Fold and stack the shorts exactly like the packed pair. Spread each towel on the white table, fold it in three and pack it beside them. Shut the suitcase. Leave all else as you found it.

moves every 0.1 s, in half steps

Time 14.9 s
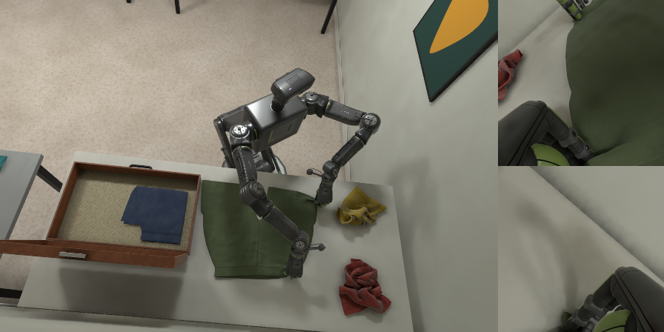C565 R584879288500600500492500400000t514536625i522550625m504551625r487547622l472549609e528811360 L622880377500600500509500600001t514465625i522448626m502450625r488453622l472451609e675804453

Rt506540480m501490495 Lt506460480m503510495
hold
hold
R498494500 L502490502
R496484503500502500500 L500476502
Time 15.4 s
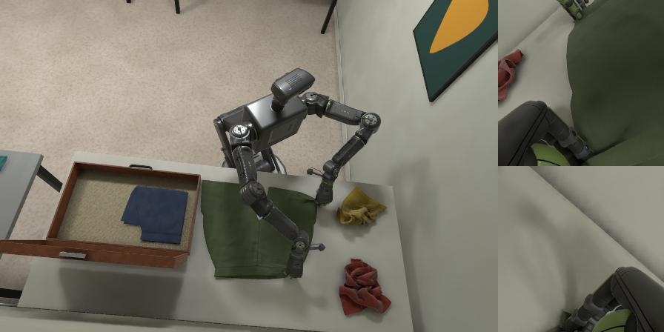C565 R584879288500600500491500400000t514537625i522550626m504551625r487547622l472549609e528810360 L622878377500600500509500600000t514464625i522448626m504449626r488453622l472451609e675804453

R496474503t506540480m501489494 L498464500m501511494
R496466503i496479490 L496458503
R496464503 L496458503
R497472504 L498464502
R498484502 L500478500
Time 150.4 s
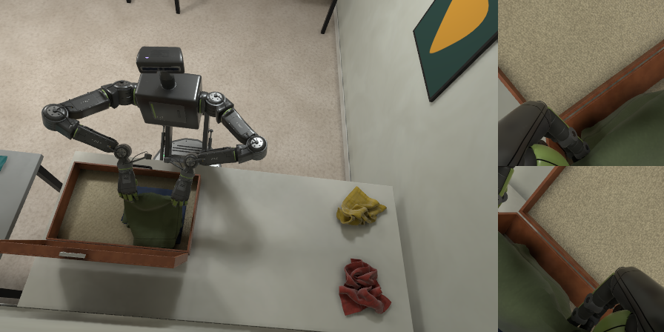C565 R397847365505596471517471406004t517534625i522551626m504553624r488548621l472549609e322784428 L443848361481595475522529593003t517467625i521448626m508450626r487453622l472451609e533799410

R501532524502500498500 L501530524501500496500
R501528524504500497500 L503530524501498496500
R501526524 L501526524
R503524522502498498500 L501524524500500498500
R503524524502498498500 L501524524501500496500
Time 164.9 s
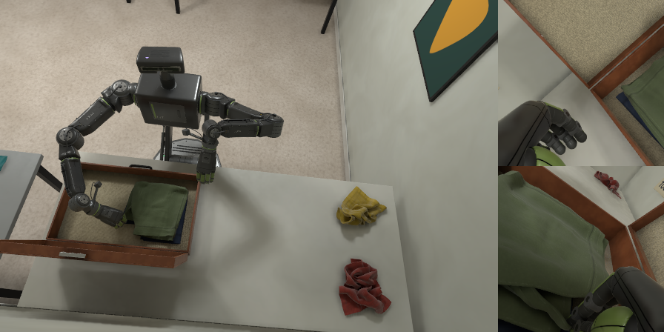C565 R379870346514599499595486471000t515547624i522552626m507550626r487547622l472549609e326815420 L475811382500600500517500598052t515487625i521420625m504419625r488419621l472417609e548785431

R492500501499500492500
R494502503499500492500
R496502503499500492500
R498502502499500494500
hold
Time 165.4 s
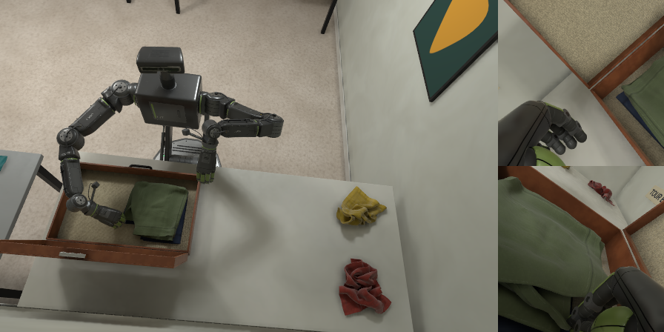C565 R378871346521598498593479471000t515547624i522552626m507550626r487547622l472549609e325818421 L475811382500600500517500598052t515487625i521420625m504419625r488419621l472417609e548785431

R498498502
hold
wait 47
R492506503501500490500
R486514504499500480500
R482520504497500476500
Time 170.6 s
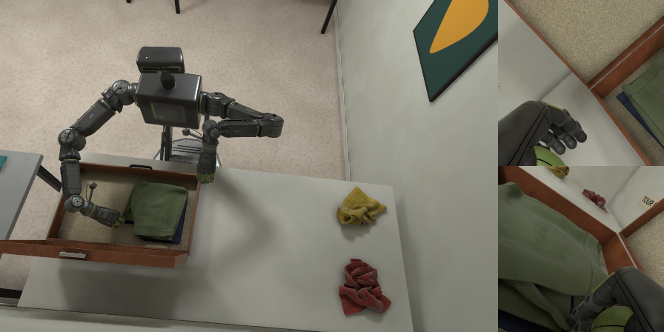C565 R377873346530595497591471471000t515547624i522552626m507550626r487547622l472549609e325821422 L475811382500600500517500598052t515487625i521420625m504419625r488419621l472417609e548785431

R482516502497500478500
R488510504498500486500
hold
hold
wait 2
R494498501t505532483i496479490m498489493r500501500l500501500
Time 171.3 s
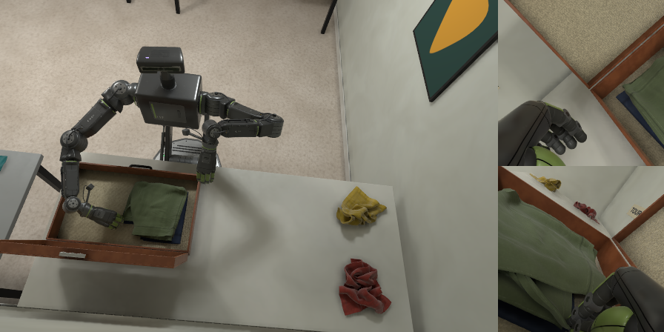C565 R375874346538592496588463471000t515547624i522552626m507550626r487547622l472549609e325826424 L475811382500600500517500598052t515487625i521420625m504419625r488419621l472417609e548785431

R488496502t503515492i498493497m498498496r500508501l499507501
R486494504t501491499i499506499m498514501r500513501l499516501
R486494504500500502500t501477501i499511499m499516501r500515500l500518500
R488492502t502476501i498516499m500511500r500516500l501516499
R490490501500500502500t501481500i498513499m500508499r500508499l501508499
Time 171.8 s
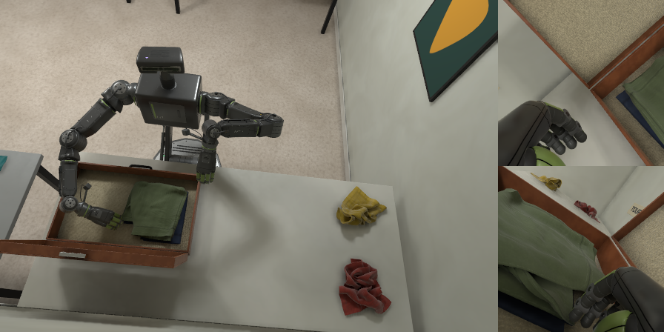C565 R372874346537593496589464471019t515530624i522564625m504565626r487564622l472568610e324825424 L475811382500600500518500598052t515487625i521420625m504419625r488419621l472417609e548785431

R492488503500500502500t500494500i499506500r500505500
R493488505501498504500i501500500
R492486503i501498500
R494486501500500502500t500501500i500499500
R496490503
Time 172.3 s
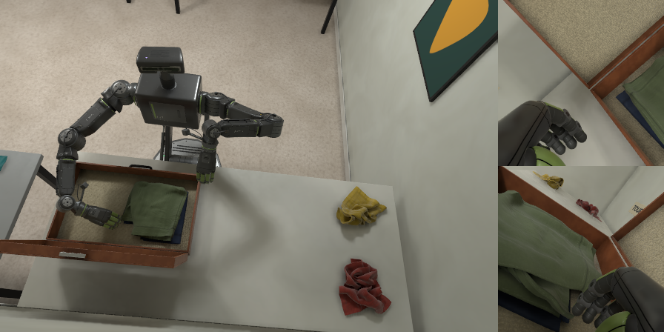C565 R370871346535594497590466471030t515524624i521569625m504569625r487569622l472571609e323823424 L475811382500600500518500598052t515487625i521420625m504419625r488419621l472417609e548785431

hold
R500498502
hold
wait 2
R499474506503508506500t500489500i500511500m500511500r500511500l501510500
R497452510506516513500e470456518
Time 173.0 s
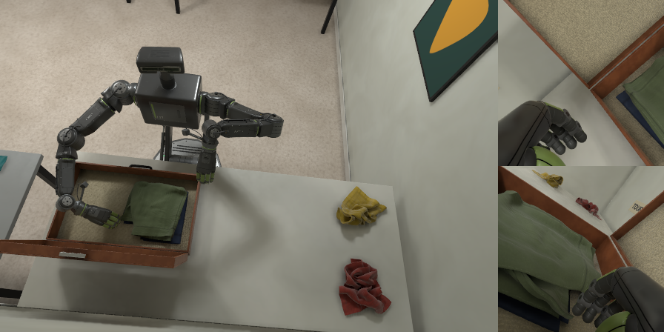C565 R369869347533594497589468469035t515522624i521572625m504572625r487572622l472573609e322822425 L475811382500600500517500598052t515487625i521420625m504419625r488419621l472417609e548785431

R498440514506520515500r500509499l500509500e467446523
R498438518506520515500e471444522
R501436520506522515500l500502500e473444524
R503438522506526515500
R503438526506530511500
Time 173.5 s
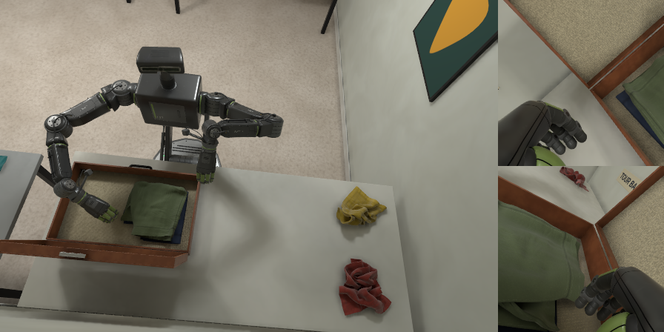C565 R369853351518598498585483449052t515513624i521580625m504580625r487581621l473583609e313806432 L475811382500600500517500598052t515487625i521420625m504419625r488419621l472417609e548785431

R504436528505532507500
R504438530505534505500
R506440531503536506500
R509440535503538508500
R509442539505538507500
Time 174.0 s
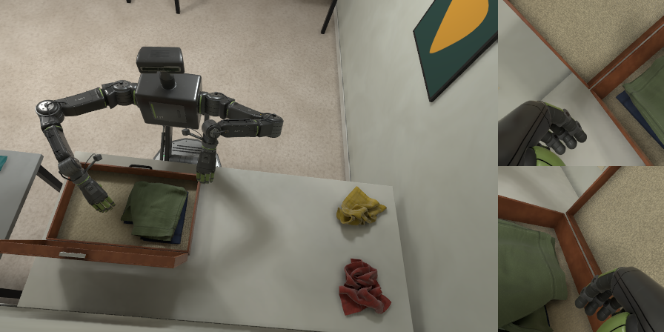C565 R370837359510599496564490424052t515513624i521580625m504580625r487581621l473583609e308794441 L475811382500600500517500598052t515487625i521420625m504419625r488419621l472417609e548785431

R511446539505536505500
R511450539505534505500e499458520
R514454541505534505500e502458516
R516458540503532506500e506462511
R515464538503530506500
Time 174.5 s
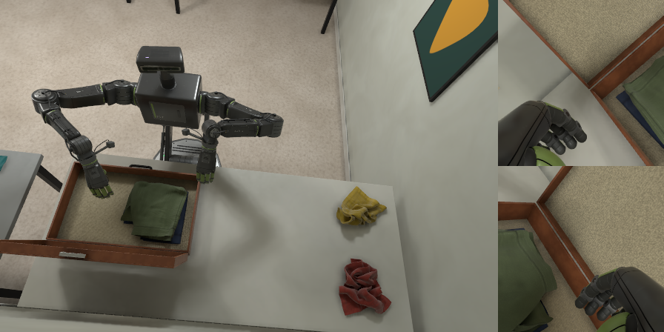C565 R373824370504600498537496407052t515513624i521580625m504580625r487581621l473583609e308783447 L475811382500600500518500598052t515487625i521420625m504419625r488419621l472417609e548785431

R513468537503528504500
R513472535503526504500
R512478531503522504500
R509486519502512502500
R503494510
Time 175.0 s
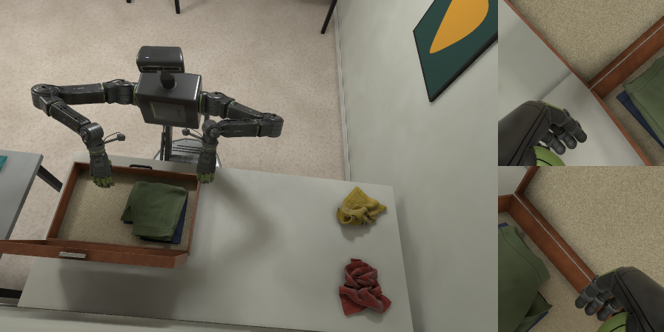C565 R376818378500600499517499402052t515513624i521580625m504580625r487581621l473583609e310777448 L475811382500600500517500598052t515487625i521420625m504419625r488419621l472417609e548785431

hold
hold
hold
B501503501
R500498502 B502508504
B503514507
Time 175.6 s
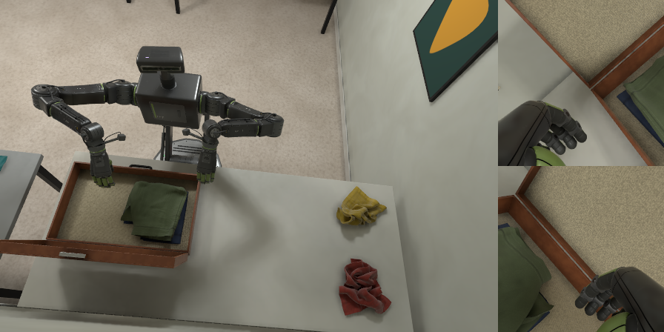C565 R377818377501600499518499402052t515513624i521580625m504580625r487581621l473583609e312777446 L476810382500600500517500599052t515487625i521420625m504419625r488419621l472417609e550785431

B504520510
R508498501500500502500 B506527512
B508532514
B508537517
R500498500 B509541520
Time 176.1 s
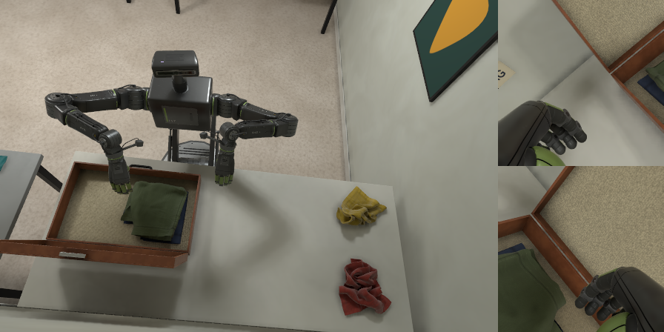C565 R398818370500600500523500403052t515513624i521580625m504580625r487581621l473583609e329777436 L497811379500600500512500599052t515487625i521420625m504419625r488419621l472417609e568785433

B510546522
B511550523
B511554525
B512557527
B513560529
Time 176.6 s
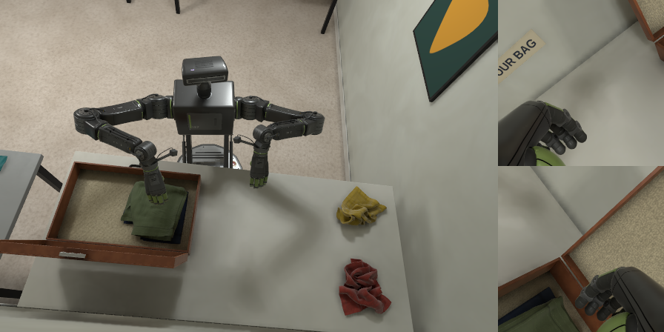C565 R437818360500600500532500405052t515513624i521580625m504580625r487581621l473583609e362777419 L534811378500600500503500600052t515487625i521420625m504419625r488419621l472417609e600785438

B514563530
B514565530
B514567531
B514568532
B514568532
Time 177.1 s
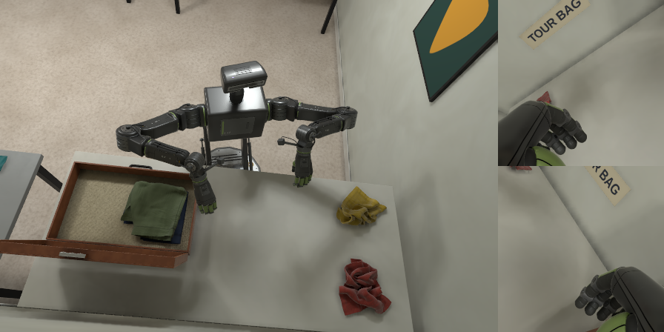C565 R487818352500600500543500410052t515513624i521580625m504580625r487581621l473583609e406777402 L582811381500600500491500600052t515487625i521420625m504419625r488419621l472417609e640785448

B514568532
B514568532
B514567531
B513565530
B513563529
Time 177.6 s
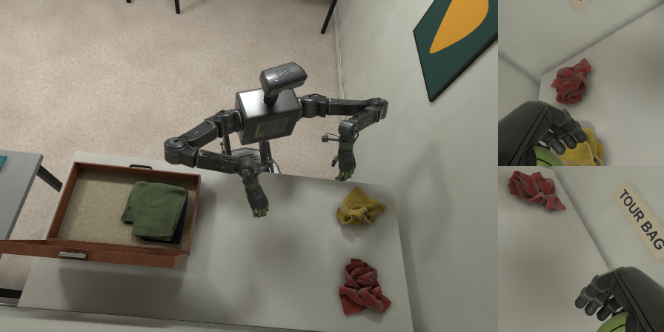C565 R540818350500600500553500415052t515513624i521580625m504580625r487581621l473583609e452777390 L630811391500600500479500598052t515487625i521420625m504419625r488419621l472417609e679785464

B513560529
B512557527
B511554525
B511550523
B510545522
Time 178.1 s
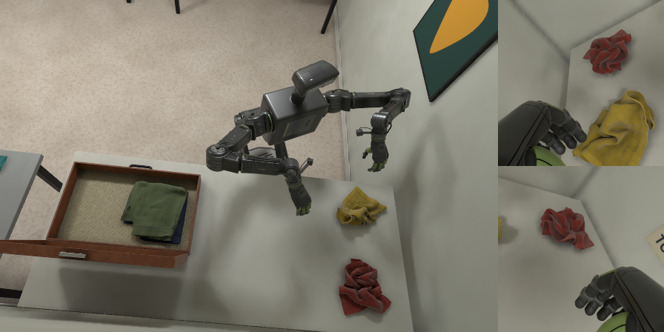C565 R584818353500600500561500421052t515513624i521580625m504580625r487581621l473583609e493777384 L669811403500600500470500595052t515487625i521420625m504419625r488419621l472417609e711785481

B509541520
B508536517
B507531514
B506526512
B504520510
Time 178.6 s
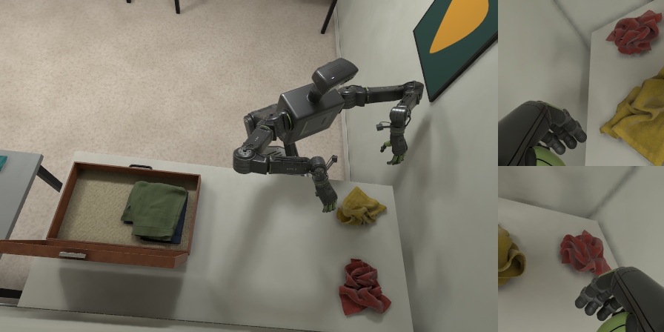C565 R610818358500600500566500425052t515513624i521580625m504580625r487581621l473583609e517777382 L693811412500600500464500593052t515487625i521420625m504419625r488419621l472417609e729785492

B503514507
B502508504
hold
hold
hold
